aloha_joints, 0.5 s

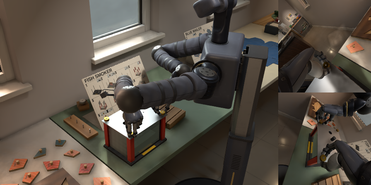R joints 70 1 -95 133 34 -98 86, 264 110 183, 1 1 -100, 77 64 1, 19, tips 11 29 124, 24 64 125, 6 63 125, -10 43 56, -22 41 51. L joints 102 54 -118 122 98 -107 -163, 352 310 183, 0 0 -100, 66 -75 -1, 20, tips 19 -30 124, 24 -64 125, 6 -64 125, -10 -43 56, -22 -42 51. Torso joints 765. Base. Camera -75 1307 1062, 30 -79 -53, -94 -35 -1
[1.785, 0.942, -2.059, 2.127, 1.705, -1.861, -2.837, 0.20, 0.019, -0.030, 0.124, 0.024, -0.064, 0.125, 0.006, -0.064, 0.125, -0.010, -0.043, 0.056, -0.022, -0.042, 0.051, 1.230, 0.023, -1.660, 2.327, 0.594, -1.714, 1.493, 0.20, 0.011, 0.029, 0.124, 0.024, 0.064, 0.125, 0.006, 0.063, 0.125, -0.010, 0.043, 0.056, -0.022, 0.041, 0.051, 0.765, 0.000, 0.000, 0.000]

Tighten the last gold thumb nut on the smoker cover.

[1.764, 1.056, -2.028, 1.927, 2.033, -1.722, -2.340, 0.34, 0.016, -0.023, 0.124, 0.023, -0.070, 0.125, 0.006, -0.071, 0.125, -0.010, -0.042, 0.061, -0.021, -0.040, 0.056, 1.423, 0.236, -1.703, 2.235, 1.021, -0.962, 0.571, 0.33, 0.014, 0.023, 0.124, 0.023, 0.070, 0.125, 0.006, 0.070, 0.125, -0.010, 0.041, 0.061, -0.021, 0.040, 0.056, 0.765, 0.000, 0.000, 0.001]
